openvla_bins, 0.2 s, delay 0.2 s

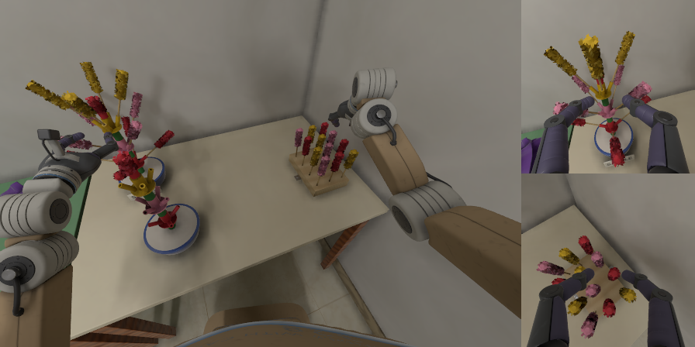R 277 -154 640, 20 12 97, 94 26 -22, 41, tips 0 -29 146, 0 28 146. L -403 -88 478, -23 -64 73, 97 -6 25, 41, tips 0 29 146, 0 -28 147. Base. Head -6 49. Camera 623, 0 -66 -75

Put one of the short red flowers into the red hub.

129 131 129 124 128 131 82 128 128 128 128 128 128 128 128 128 128 128 128 83 128 128 128 128 128 128 128 128 128 128 128
